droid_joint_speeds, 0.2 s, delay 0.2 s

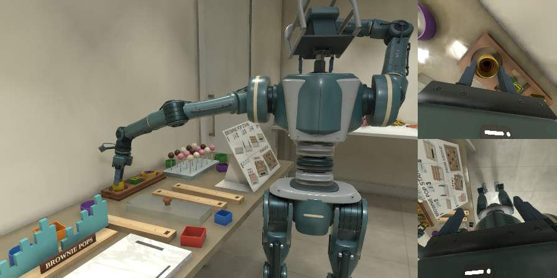R joints 141 15 -90 94 -39 98 -97, 288 2 501, 0 0 -100, 0 -100 0, 110. L joints 101 124 -120 56 -92 60 43, -27 806 66, -6 21 -98, 96 29 0, 47. Torso joints 478. Base. Camera -1171 66 527, 94 27 -21, 27 -96 -2

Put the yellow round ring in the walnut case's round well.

[0.00, 0.00, 0.00, 0.00, 0.00, 0.00, 0.00, 0.00, 0.07, -0.02, -0.09, -0.05, 0.01, -0.04, -0.01, 0.61, 0.000, 0.000, 0.000, 0.00]
